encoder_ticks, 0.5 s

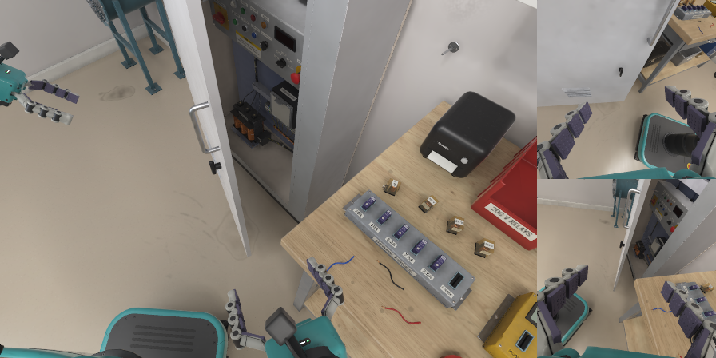R joints 90 12 151 54 110 74, 227 -421 1086, 76 34 -55, 43 -90 4, 116. L joints 9 41 136 49 92 116, 606 78 1027, 9 -75 -66, -84 -41 36, 116. Torso joints 221. Camera 112 -430 1577, 51 5 -86, 7 -100 -1
3072,2180,3767,2665,3297,2886,116,2155,2520,3600,2605,3095,3371,116,221

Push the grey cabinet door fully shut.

3071,2187,3776,2664,3296,2887,116,2155,2524,3603,2604,3095,3371,116,172
